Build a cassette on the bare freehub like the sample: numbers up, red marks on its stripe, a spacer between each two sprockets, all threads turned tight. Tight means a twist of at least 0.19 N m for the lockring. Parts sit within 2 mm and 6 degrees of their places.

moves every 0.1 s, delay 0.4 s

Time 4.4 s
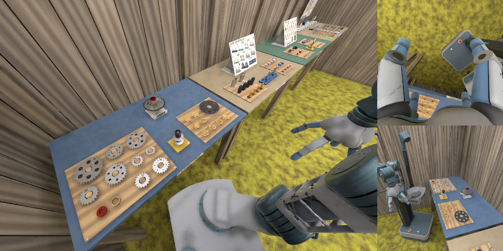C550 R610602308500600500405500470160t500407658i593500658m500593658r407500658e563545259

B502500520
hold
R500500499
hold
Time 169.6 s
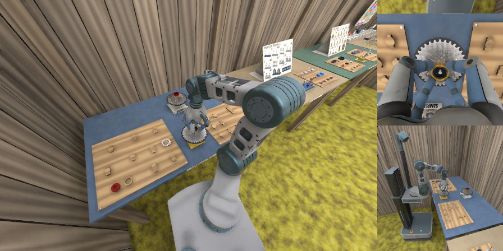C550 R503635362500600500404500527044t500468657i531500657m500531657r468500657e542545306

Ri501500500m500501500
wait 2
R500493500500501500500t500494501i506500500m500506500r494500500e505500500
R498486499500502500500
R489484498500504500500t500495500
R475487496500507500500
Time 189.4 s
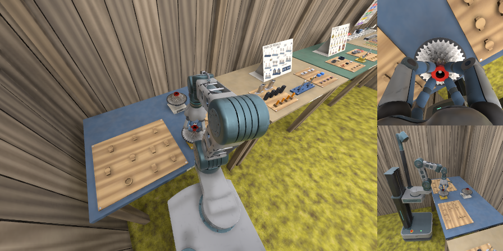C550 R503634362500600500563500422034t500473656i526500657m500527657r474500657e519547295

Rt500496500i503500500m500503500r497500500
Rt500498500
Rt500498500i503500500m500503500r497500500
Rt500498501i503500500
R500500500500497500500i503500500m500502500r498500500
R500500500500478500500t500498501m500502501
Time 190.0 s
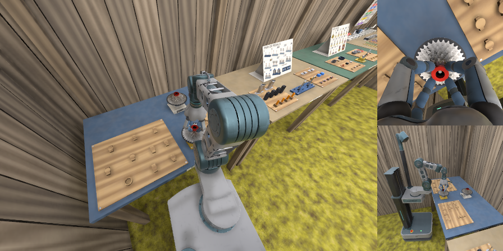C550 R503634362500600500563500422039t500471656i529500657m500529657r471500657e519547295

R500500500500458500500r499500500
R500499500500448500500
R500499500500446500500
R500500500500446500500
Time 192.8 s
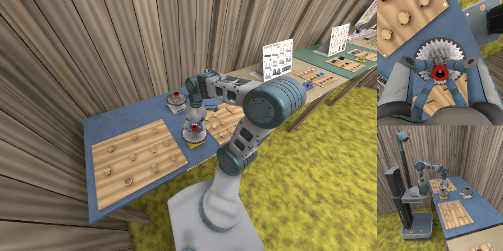C550 R503634362500600500431500428047t500467657i533500657m500533658r468500657e542545306

R500500500500450500500
R500500500500468500500
hold
R500500500
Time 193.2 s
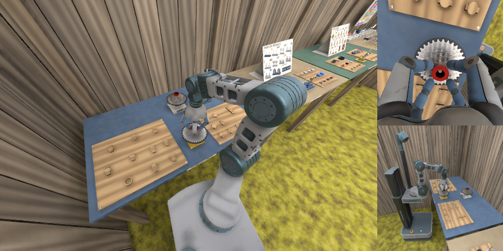C550 R503634362500600500503500400047t500467657i533500657m500533658r468500657e543545307

hold
Rt500505500i496500500m500494500r504500500
hold
Rt500505500i496500500m500494500r504500500
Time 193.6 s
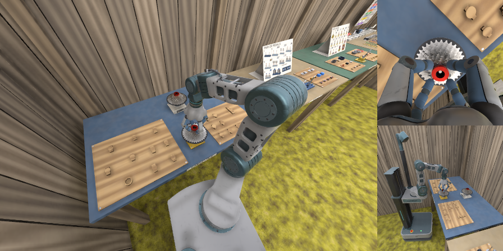C550 R503634362500600500541500409047t500467657i533500657m500533658r468500657e543545307

Rt500505500i496500500m500494499r504500500
Rt500501500i496500500m500499499r504500500
Ri499500500m500497499r501500500
Rt500504498i495500498m500492497r505500498
Rt500506498i493500497m500489497r507500497
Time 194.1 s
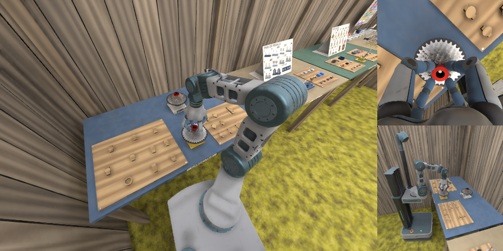C550 R503634362500600500540500408038t500472658i529500657m500529658r471500657e543545307

R500500500500503500500t500506498m500490497
R500500500500522500500
R500500500500542500500
R500500500500552500500
R500500500500554500500
R500500500500554500500
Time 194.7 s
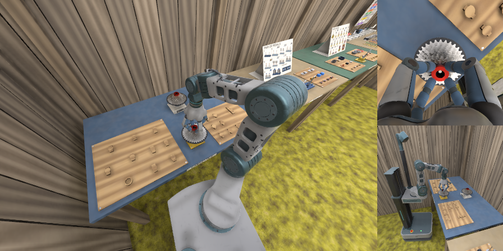C550 R503634362500600500535500406035t500473657i528500657m500527658r473500657e543545307

R500500500500554500500e501500499
R500500500500554500500
R500500500500554500500
R500500500500554500500
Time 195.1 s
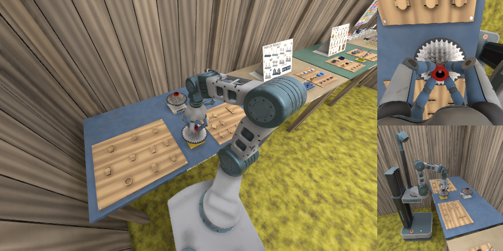C550 R503634362500600500460500408035t500473657i528500657m500527658r473500657e542545307

R500500500500553500500
R500500500500553500500
R500500500500554500500
R500500500500554500500
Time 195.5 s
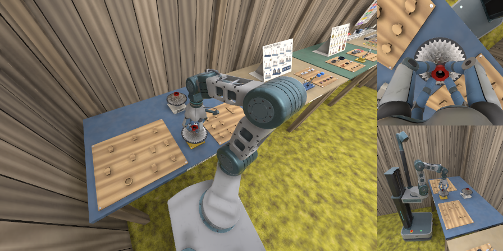C550 R503634362500600500406500465035t500473658i528500657m500527658r473500657e542545306

R500500500500554500500
R500500500500554500500
R500500500500554500500
R500500500500553500500
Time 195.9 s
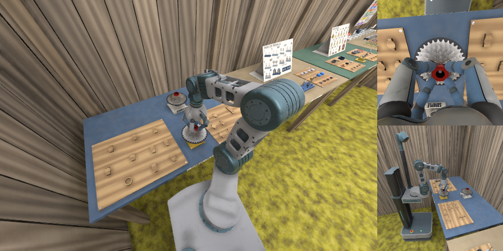C550 R503634362500600500410500543035t500473658i528500657m500527658r473500657e540546304

R500500500500553500500e494500498
R500499500500554500500
R500499500500554501500
R500500500500554501500
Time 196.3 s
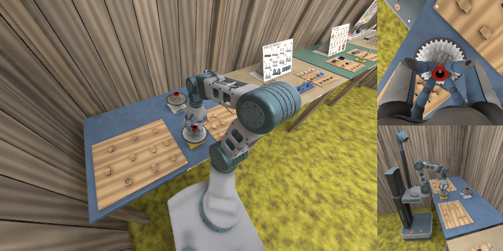C550 R503634362500600500468500595035t500473658i528500657m500527658r473500657e537546302

R500500500500554500500
R499500500500553500500
R500500500500553500500
R500499500500554500500
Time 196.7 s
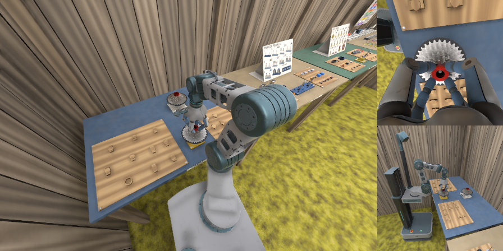C550 R503634362500600500546500589035t500473658i528500657m500527658r473500657e534546301

R500500500500554500500e489501496
R500500500500553500500
R500499500500553500500
R500500500500554500500
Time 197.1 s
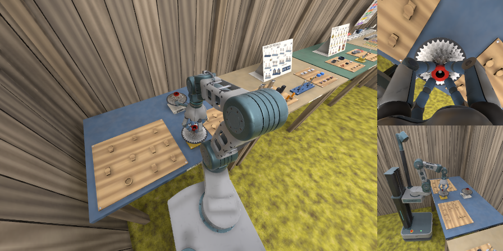C550 R503634362500600500596500529035t500473658i528500657m500527658r473500657e529547298

R500500500500550500500
R500499500500531500500
R500499500500511499500
hold
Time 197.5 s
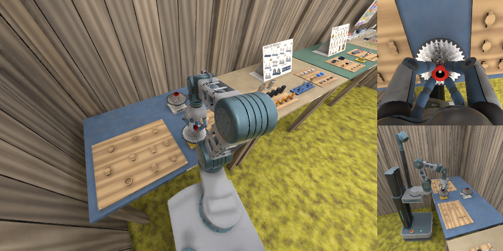C550 R503634362500600500587500451035t500473658i528500657m500527658r473500657e523547296

R500500500500500500500
hold
hold
Rt500504498i495500498m500493497r505500498
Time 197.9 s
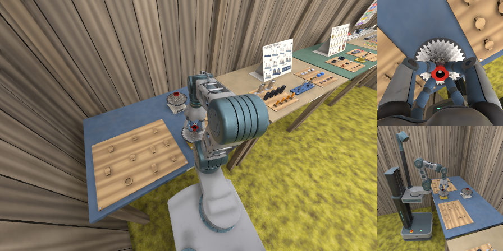C550 R503634362500600500563500422035t500473658i528500657m500527658r473500657e518547295

Rt500501499i498500499m500498499r502500499
Rt500499500i501500500m500501500r499500500
Rt500497500i503500500m500503500r497500500
Rt500495500i505500500m500505500r495500500
hold
Ri502500500m500504500r498500500
Rm500502499r499500500
R500500500500497500500
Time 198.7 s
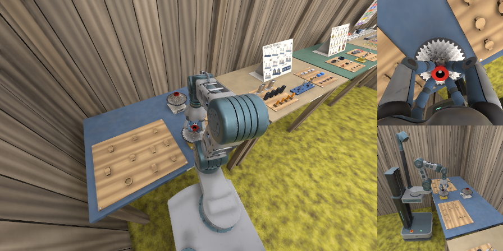C550 R503634362500600500563500422039t500471658i529500657m500529658r471500657e518547295

R500500500500478500500m500500499e510500502
R500500500500457500500
R501499500500448500500
R500499500500447500500
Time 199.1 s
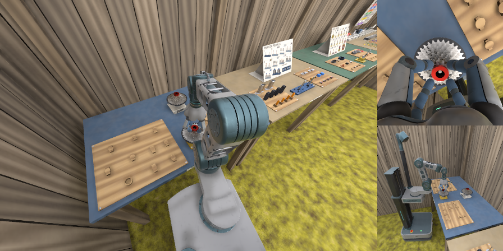C550 R503634362500600500563500422047t500467657i533500657m500534658r468500657e518547295

R500500500500447500500
R500501500500446500500
R500500500500446500500
R500500500500447500500e515499507
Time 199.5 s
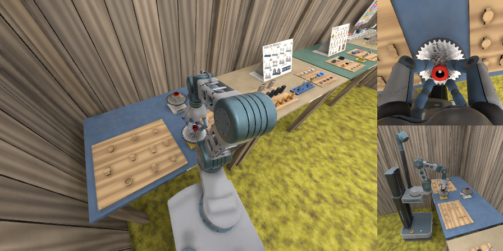C550 R503634362500600500593500464047t500467657i533500657m500533657r467500657e523547296

R500500500500447500500
R500500500499446500500
R500500500499446500500
R500500500500447500500
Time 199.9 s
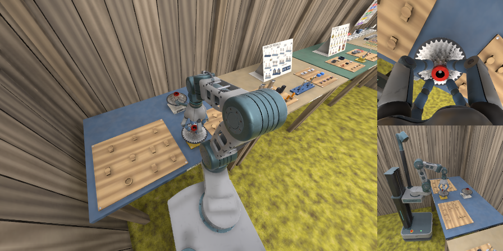C550 R503634362501600500591499542047t500467657i533500657m500533657r467500657e529547298

R501499500500447501500
R500499500500447500500
R500500500500447500500
R500500500500446500500
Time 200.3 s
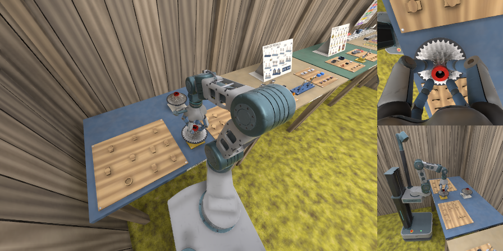C550 R503634362501600500532500595047t500467657i533500657m500533657r467500657e534546301

R500500500500446500500
R500500500500447500500
R500500500500447500500
R500500500500446500500
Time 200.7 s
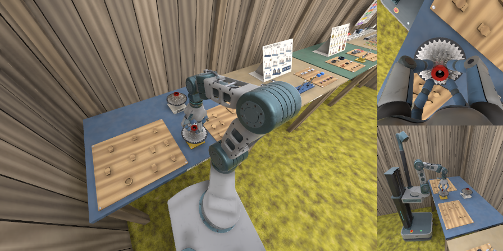C550 R503634362500600500455500589047t500467657i533500657m500533657r467500657e538546303

R500500500500446500500
R500500500500447500500
R500500500500447500500
R500500500501446500500
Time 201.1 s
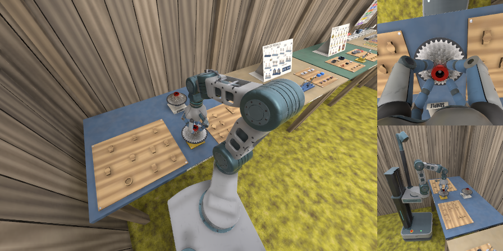C550 R503634362500600500405500530047t500467657i533500657m500533657r467500657e540546304

R500500500501446500500
R500500500500447500500
R500500500500447500500
R500500500500447500500
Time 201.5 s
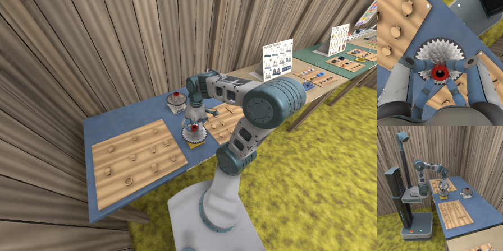C550 R503634362500600500412500452047t500467657i533500657m500533657r467500657e542545306

R500500500500446500500
R500500500501450500500
R500500500501469500500
R500499500500489500500
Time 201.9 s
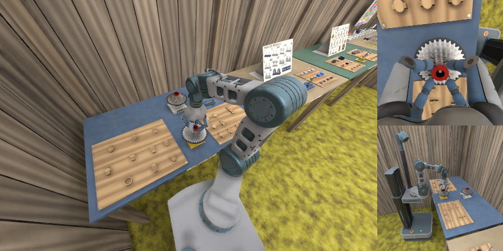C550 R503634362500600500474500404047t500467657i533500657m500533657r467500657e543545307

hold
hold
Rt500505500i495500500m500495500r504500500
R500501500500500500500m500490500
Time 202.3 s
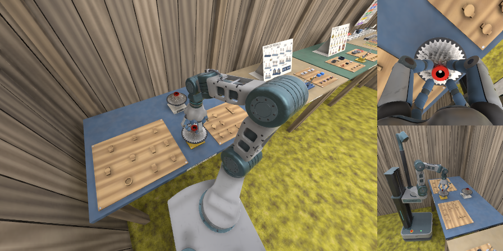C550 R503634362500600500539500408047t500467657i533500657m500533657r467500657e544545307

Rt500505500r504500500
Rt500505500i495500500m500496500r504500500
Rt500505500i495500500m500501500r504500500
R500500500t500500499i499500500r504500500
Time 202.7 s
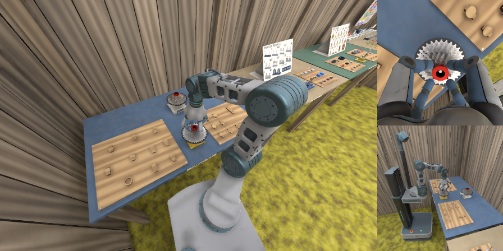C550 R503634362500600500540500408046t500468657i532500657m500533657r468500657e544545307

Rt500502499i497500499m500495499r502500500
Rt500505498i492500497m500489497r506500498
R500500500500504500500i492500497m500492497r505500497
R500500500500522500500t500504499i494500498m500494498r504500498
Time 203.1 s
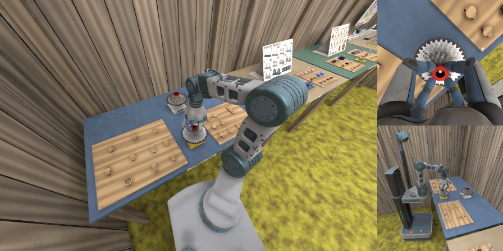C550 R503634362500600500540500408035t500473658i527500658m500527658r473500657e543545307

R500500500500542500500
R500500500500552500500
R500500500500554500500t500504498i494500497m500493497r505500498
R500500500500554500500t500505498i493500497m500492497r506500498
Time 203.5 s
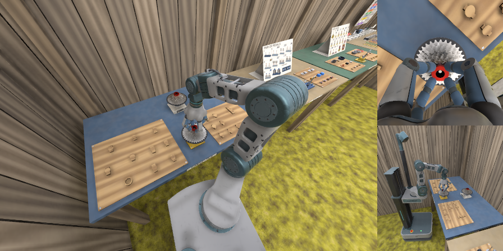C550 R503634362500600500534500406033t500474657i526500658m500526658r474500657e544545307

R500500500500553500500e500500501
R500500500500553500500
R500500500500554500500
R499500500500554500500
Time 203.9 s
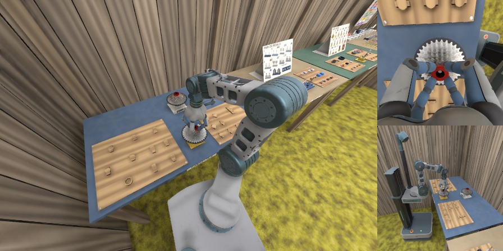C550 R503634362500600500460500408033t500474657i526500657m500526658r474500657e543545306

R500500500500554500500
R500500500500554501500
R500500500500554501500
R500500500499553500500
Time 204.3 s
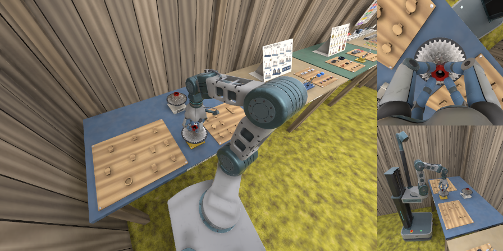C550 R503634362500600500406500465032t500474657i526500657m500526658r474500657e542545306

R500500500499554500500
R500501500500554500500
R500501500500554500500
R500500500500554500500
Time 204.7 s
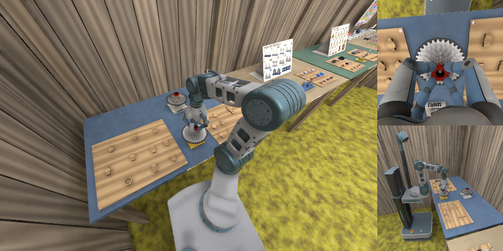C550 R503634362500600501410499543032t500475657i526500657m500526658r474500657e541546304

R500500500500553500500
R500501500500553500500
R500501500500554500500e493501497
R500501500500554500500
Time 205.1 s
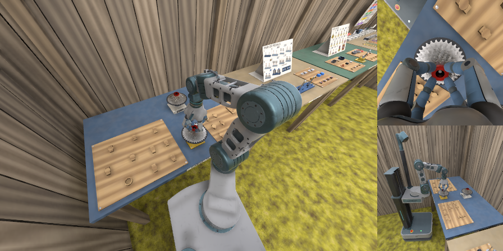C550 R503634362500600500468500595032t500475657i525500657m500526657r474500657e538546303

R500501500500554500500
R500501500500554500500
R500501500500553500500
R500501500500553500500i494499498m500492497r506499498
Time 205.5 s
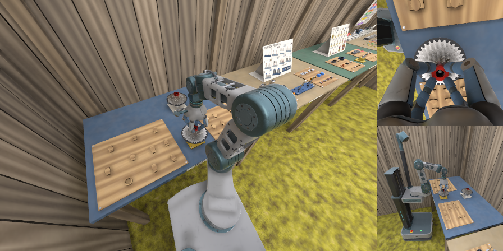C550 R503634362500600500546500589032t500475657i525500657m500525657r474500657e534546301

R500501500500554500500i494499498r506499498
R500501500500554500500i494499498r506499498e489501495
R500501500500554500500i494499498r505499498
R500501500500553500500i494499498r505499498
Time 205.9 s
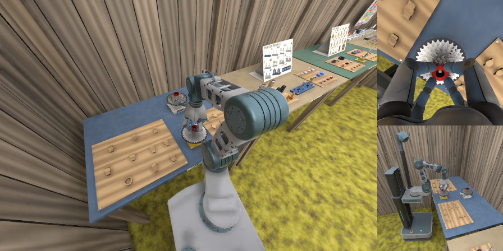C550 R503634362500600500596500529032t500475657i525500657m500525657r475500657e529547299

R500501500500550500500i495499498r506499498
R500501500500531500500i495499498r506499498
R500501500500511500500i495499498r506499498
Ri494499498r505499498
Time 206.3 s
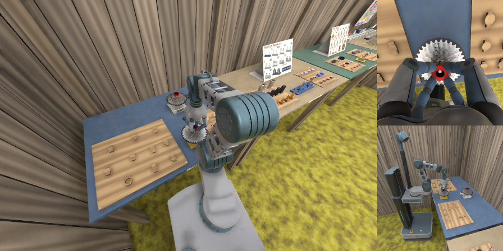C550 R503634362500600500587500451031t500475657i525500657m500525657r475500657e523547296

Ri494498498r505498498
Rt500503499i496499499m500494498r504499498
Rt500501499i499500499m500498499r501500499
Rt500499500i501500500m500501500r499500500
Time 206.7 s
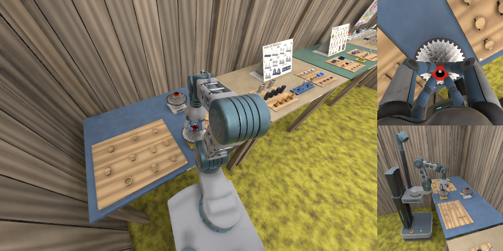C550 R503634362500600500562500422031t500475657i525500657m500525657r475500657e519547295

Rt500497500i503500500m500503500r497500500
Rt500495500i505500500m500505500r495500500
Rt500493500i507500500m500507500r493500500
Ri505500501m500505500r495500501
Rt500498501
R500499500500497500500i501500500
R500499500500478500500
R500500500500458500500e515499504
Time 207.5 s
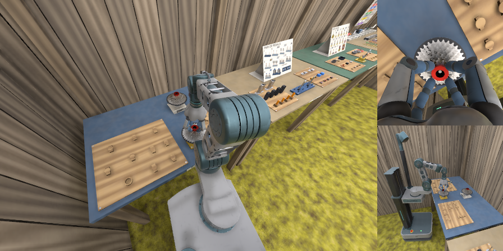C550 R503634362500600500563500422042t500469657i530500657m500530658r470500657e519547295

R500500500500448500500
R500500500500446500500
R500500500500446500500
R500500500500447500500
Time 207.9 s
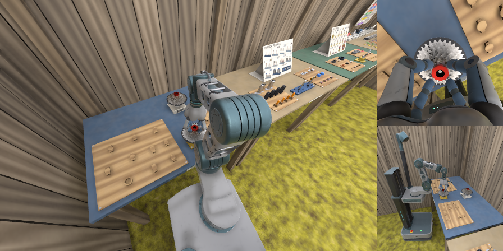C550 R503634362500600500573500431047t500467658i533500657m500533658r467500658e520547295

R500500500500447500500
R500500500500446500500
R500500501500446500500
R500500501500447501500
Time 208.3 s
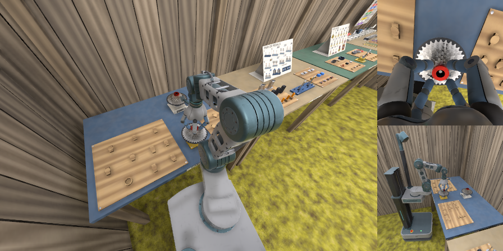C550 R503634362500600500600500503047t500467658i533500657m500533658r467500658e527547298

R500500500500447500500e513498507
R500500499500447500500
R500500500500447500500
R500500500500446500500
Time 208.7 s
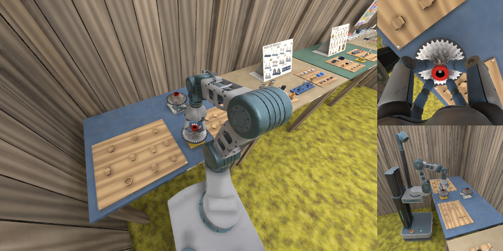C550 R503634362500600500567499574047t500467658i533500657m500533658r467500658e532547300

R500500500500446500500
R501500500500447500500
R500500500500447500500
R500500500500446500500
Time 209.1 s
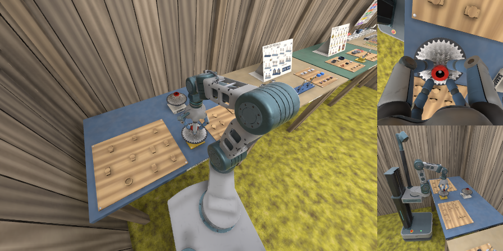C550 R503634362500600500494500600047t500467658i533500657m500533658r467500658e536546302

R500500500500446499500
R500500500500447499500
R500500500500447500500
R500500500500446500500
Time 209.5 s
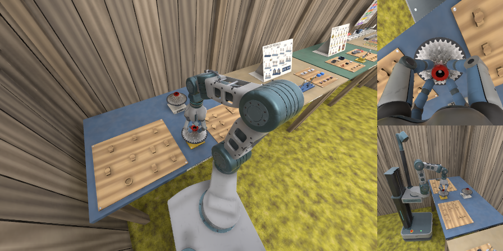C550 R503634362500600500424499565047t500467658i533500657m500533658r467500658e539546304

R500499500500446500500
R500500500500447500500
R500500500500447500500
R500500500500447500500
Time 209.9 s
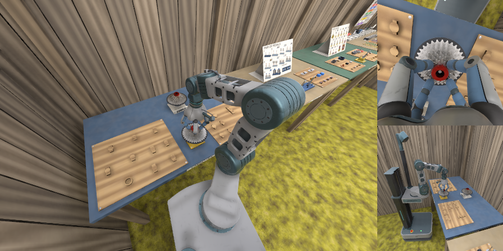C550 R503634362500600500400500490047t500467658i533500657m500533658r467500658e541545305

R500500500500446500500
R500500500500446500500
R500500500500446500500
R500500500500450500500
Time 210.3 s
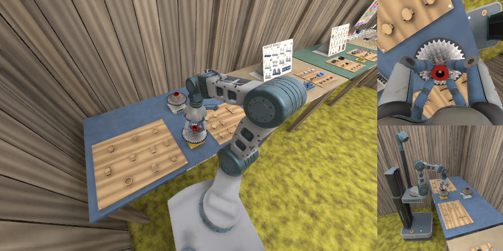C550 R503634362500600500438500422047t500467658i533500657m500533658r467500658e542545306

R500500500500469500500
hold
hold
hold
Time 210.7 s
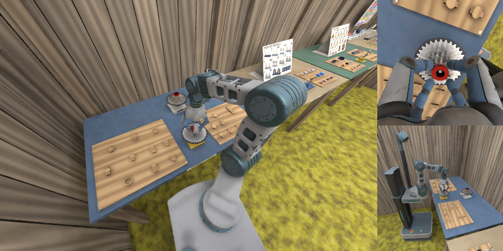C550 R503634362500600500514500401047t500467658i533500657m500533658r467500658e543545307

R500500500500500500500t500506500i490500501m500495500r506500500
hold
Rt500506500i495500500m500495500r506500500
Rt500505499m500495500r506500500
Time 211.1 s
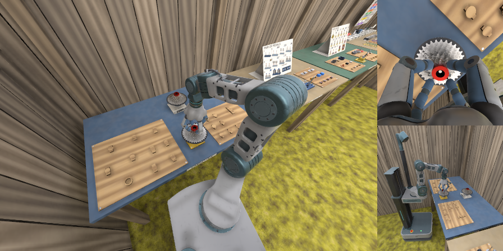C550 R503634362500600500540500408047t500467658i533500657m500533658r467500658e543545308

Rt500502499i496500498m500499499r502500499
Rt500504498i490500497m500495498r506500498
Rt500504498r505500497
Rm500495498
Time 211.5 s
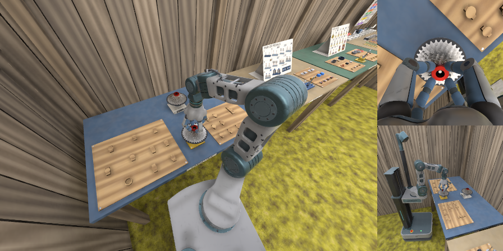C550 R503634362500600500540500408036t500473658i528500658m500528658r473500658e543545308

R500500500500512500500m500495498
R500500500500533500500t500504499m500494498r506500498
R500500499500548500500m500495498
R500500499500553500500i491500497
R500500500500554500500t500505498i490500496m500495498r507500497
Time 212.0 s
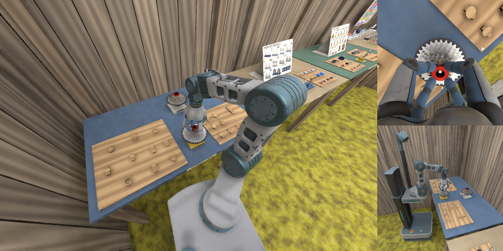C550 R503634362500600500538500408034t500474657i526500658m500527657r473500657e543545308

R499500500500554500500m500495498
R499500500500554500500e500500500
R499501500500554500500
R499502500500554500500
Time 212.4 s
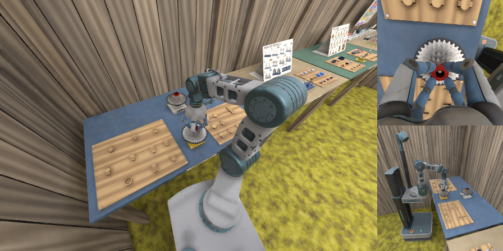C550 R503634362500600500470500405033t500474658i526500658m500526657r473500657e543545307

R499502500500554500500i492500497r503500499
R500503500500554500500i494500498r501500500
R500504501500554500500m500498500r501500500
R499504501500554500500
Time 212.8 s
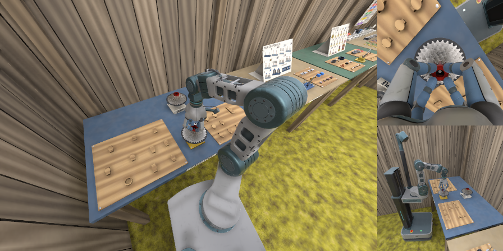C550 R503633362500600500411500455027t500477656i522500657m500523655r478500655e542545306

R499504502500554500500
R500504501500554500500
R500504501500554500500
R500504501500554500500
